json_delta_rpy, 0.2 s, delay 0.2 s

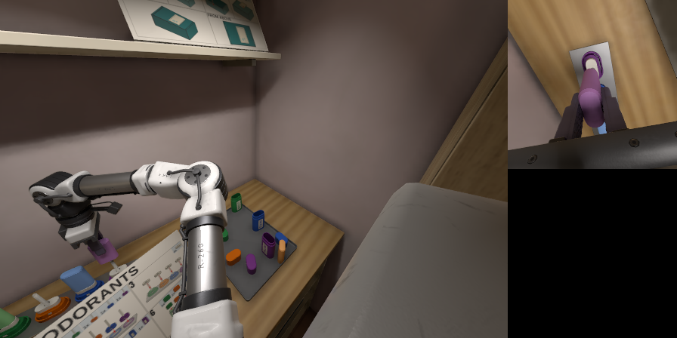R 793 66 181, 0 0 -100, -99 14 0, 24. Base. Head -42 31. Camera 237 -61 651, 64 -58 -51, -67 -74 0

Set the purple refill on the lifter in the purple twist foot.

{"arm": {"position": {"x": 0.7, "y": -0.3, "z": -7.5}, "grip": 0.18}}
